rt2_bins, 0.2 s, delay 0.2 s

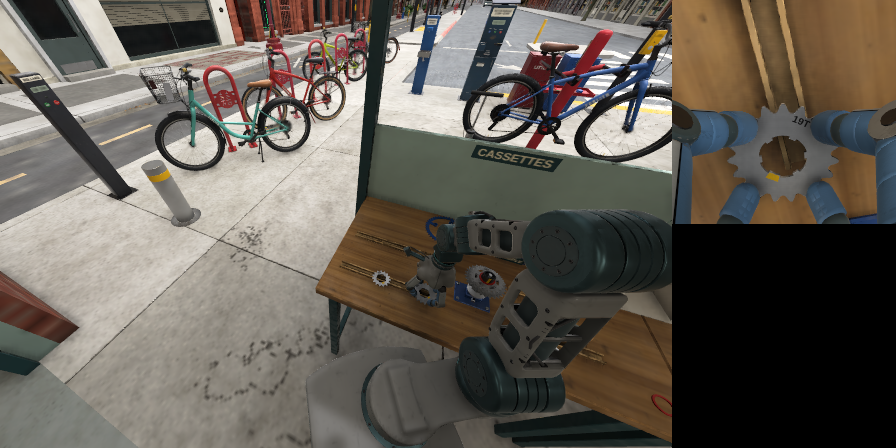R 315 -219 44, 0 0 -100, -7 -100 0, 56, tips 0 -38 157, 38 0 157, 0 37 157, -39 0 157. Base. Head -12 45. Camera 20 146 720, 69 -15 -71, -21 -98 0

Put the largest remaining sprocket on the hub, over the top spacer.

0 125 109 159 128 127 89 190 128 128 128 128 128 128 128 128 128 128 128 128 128 128 128 128 128
